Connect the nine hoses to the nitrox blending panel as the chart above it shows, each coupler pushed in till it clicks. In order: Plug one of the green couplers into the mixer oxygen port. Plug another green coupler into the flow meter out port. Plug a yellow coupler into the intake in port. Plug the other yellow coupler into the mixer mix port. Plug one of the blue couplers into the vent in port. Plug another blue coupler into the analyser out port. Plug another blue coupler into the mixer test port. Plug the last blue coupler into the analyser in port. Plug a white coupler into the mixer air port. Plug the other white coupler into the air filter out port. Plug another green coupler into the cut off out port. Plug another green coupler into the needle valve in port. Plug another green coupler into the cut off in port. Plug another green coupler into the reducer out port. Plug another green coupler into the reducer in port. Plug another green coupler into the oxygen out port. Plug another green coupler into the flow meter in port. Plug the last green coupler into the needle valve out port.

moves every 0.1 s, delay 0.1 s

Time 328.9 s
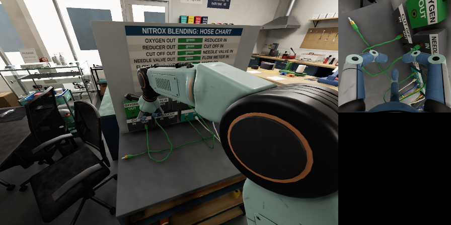C532 R473588381478587544556475579036t500474632i523513633m478513633e533527281 E483532

R478508479500470501500
R481512484500470501500
R484518488499470501500
R489524492499471501500
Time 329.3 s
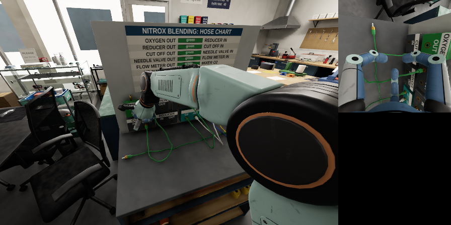C532 R464592372461587531517474595036t500474632i523513633m478513633e534526279 E483532

R493528495500471502500
R497530498500470502500
R498532500500470501500
R499534501500471501500
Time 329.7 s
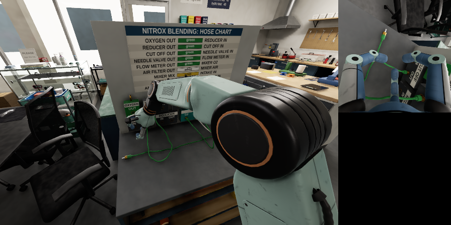C532 R461606370450586508471474592036t500474632i523513633m478513633e531531289 E483532

R499536501499471501500
R497540500499471501500
R494542500500473501500
R490539498500480501500
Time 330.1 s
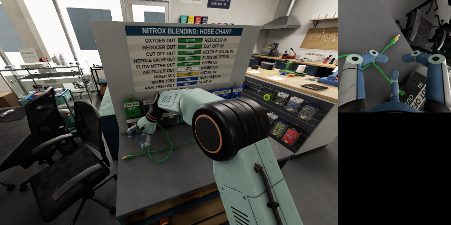C532 R460623369450585486435474572036t500474632i523513633m478513633e526543303 E483532

R488531496500490501500
R490523495500496500500
R492515496500499500500
R495508498
